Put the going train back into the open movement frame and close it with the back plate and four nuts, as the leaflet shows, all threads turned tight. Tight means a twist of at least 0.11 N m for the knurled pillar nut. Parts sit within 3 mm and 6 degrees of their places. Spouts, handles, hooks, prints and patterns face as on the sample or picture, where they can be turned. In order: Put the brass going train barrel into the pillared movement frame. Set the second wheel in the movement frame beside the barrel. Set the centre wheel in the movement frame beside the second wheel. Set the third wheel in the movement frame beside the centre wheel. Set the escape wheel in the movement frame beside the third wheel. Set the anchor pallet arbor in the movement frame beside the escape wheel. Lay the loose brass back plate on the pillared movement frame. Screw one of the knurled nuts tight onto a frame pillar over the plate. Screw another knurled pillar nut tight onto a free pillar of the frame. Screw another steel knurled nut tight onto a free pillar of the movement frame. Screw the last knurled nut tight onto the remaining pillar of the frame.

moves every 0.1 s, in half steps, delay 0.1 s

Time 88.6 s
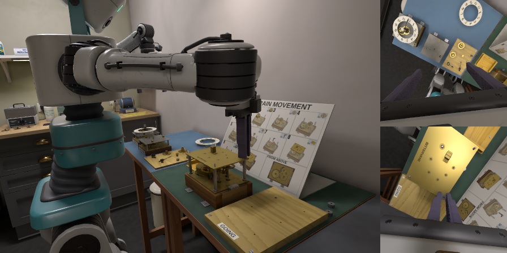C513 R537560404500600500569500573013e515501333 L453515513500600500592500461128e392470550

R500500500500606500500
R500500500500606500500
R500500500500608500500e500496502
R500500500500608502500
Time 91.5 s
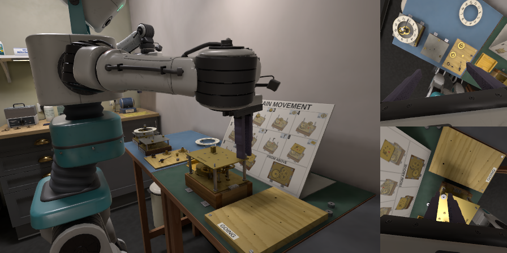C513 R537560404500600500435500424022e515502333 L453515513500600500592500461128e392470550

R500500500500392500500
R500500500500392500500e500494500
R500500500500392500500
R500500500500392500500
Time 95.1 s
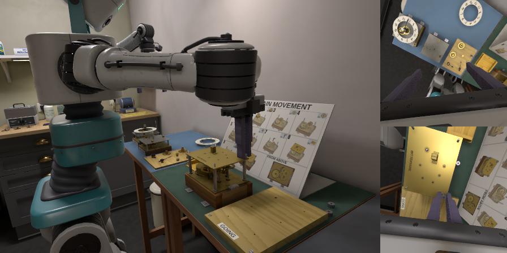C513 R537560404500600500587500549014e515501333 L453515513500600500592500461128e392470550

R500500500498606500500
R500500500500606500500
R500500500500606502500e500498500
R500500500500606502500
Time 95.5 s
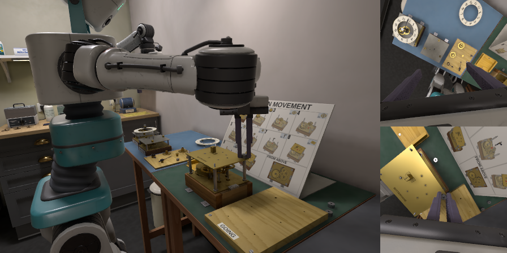C513 R537560404500600500595500470014e515502333 L453515513500600500592500461128e392470550

R498500500500606500500
R498500500500608500500
R498500500500608502500
R498500500500606502500e500498498
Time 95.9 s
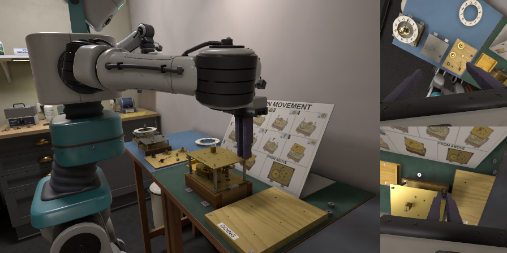C513 R537560404500600500543500410014e515502333 L453515513500600500592500461128e392470550

R498500500500606500500
R498500500500606502500
R498500500500606502500
R498500500500606500500
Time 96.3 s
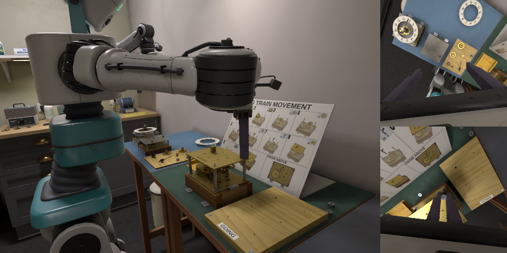C513 R537560404500600500464500407014e514502333 L453515513500600500592500461128e392470550

R498500500500606500500e500498500
R498500500500608500510
R498500502500608500508
R498500502500598500500
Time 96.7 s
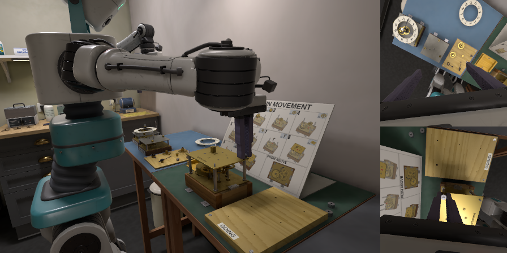C513 R537560404500600500404500473022e514503333 L453515513500600500592500461128e392470550

R500500500500560500500
R502500498500522500500
hold
hold
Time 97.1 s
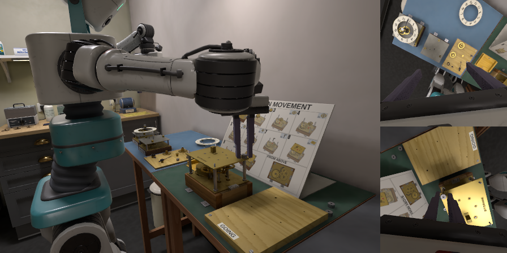C513 R537560404500600500400500500022e514503333 L453515513500600500592500461128e392470550

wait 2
R500500500500454500500
R500500500500408500500e502490502
R500500500500392500500
R500498500500392500500
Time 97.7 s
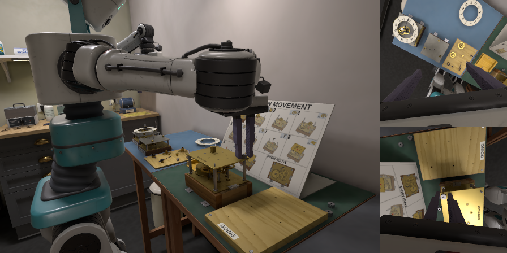C513 R537561404500600500406500466022e515502333 L453515513500600500592500461128e392470550

R498500500500392500500
R498502500500392500500
R500500500500392500500
R500500500500392500500
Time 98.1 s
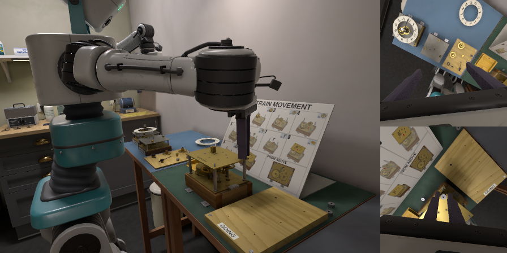C513 R537560404500600500471500404022e514502333 L453515513500600500592500461128e392470550

R500500500500392500500e500494498
R500500500500392500500
R500500500500392500500
R500500500500392500500
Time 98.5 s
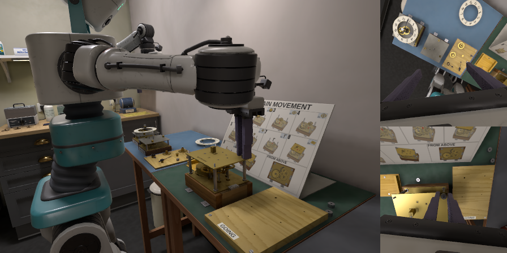C513 R537560404500600500542500409022e514502333 L453515513500600500592500461128e392470550

R500500500500392500500
R500500500500392500500e503492504
R500500500500392500500
R502498500500394500500
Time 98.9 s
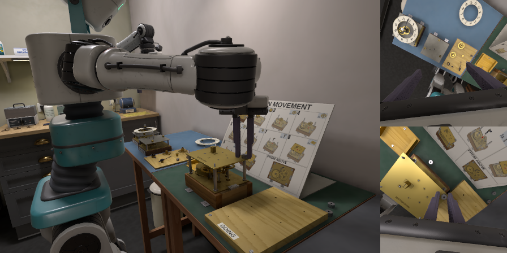C513 R537561404499600500595501470022e515501333 L453515513500600500592500461128e392470550

R500500500500394500500
R500500500502392500500
R500500500502392500500
R500500500500392498500e500494498
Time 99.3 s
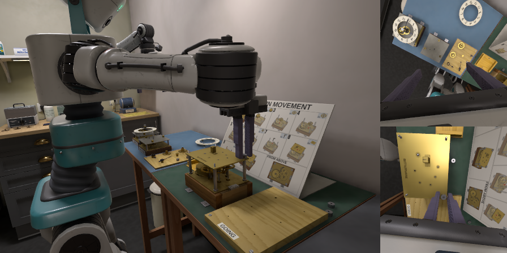C513 R537560404499600500587500549022e515501333 L453515513500600500592500461128e392470550

R500500500500392498500
R500500500500392500500
R500500500500392500500
R500500500502392500500
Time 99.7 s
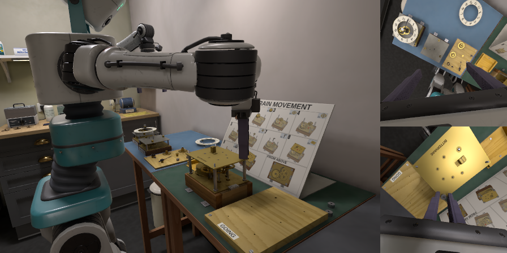C513 R537560404500600500522500597022e515501333 L453515513500600500592500461128e392470550

R500500500500392500500
R500500500500392500478e500496498
R500500500500392500500
R500500500500402500500
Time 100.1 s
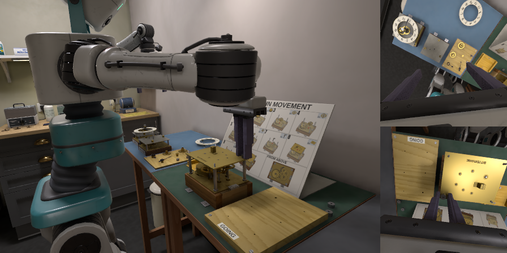C513 R537560404500600500443500582022e515500333 L453515513500600500592500461128e392470550

R500500500500446500500
R500500502500500502500
R500500502500552500500
R500500502500590500500e499498496
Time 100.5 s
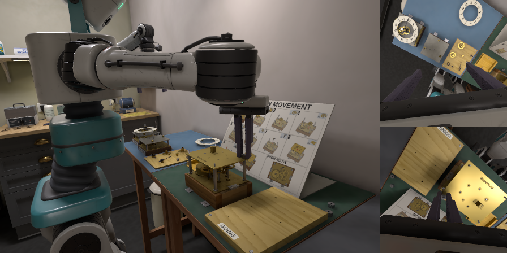C513 R537560404500600500415500553014e515500333 L453515513500600500592500461128e392470550

R500500502502606500500
R500500500500608500500
R500500500500608500500
R500500500500608500500e500498498
